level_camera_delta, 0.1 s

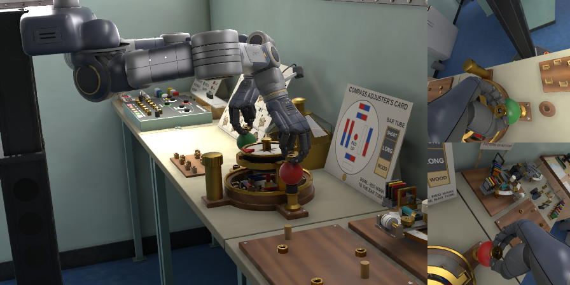R 158 437 1446, -13 98 16, 62 20 -76, 20, tips 15 30 124, 24 65 125, 6 65 125, -10 42 56, -22 41 51. L 65 439 1748, 15 98 13, 66 -20 72, 20, tips 16 -29 124, 24 -64 126, 6 -64 125, -10 -43 56, -22 -42 51. Base. Camera 588, -2 26 96, 100 6 0

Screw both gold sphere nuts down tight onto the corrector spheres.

R500500500500545500485t503518494i498493498m499492497r500499500l500500500 L501499500502546500485t499484495i499508497m500506497r500501500l501501500 B500500500
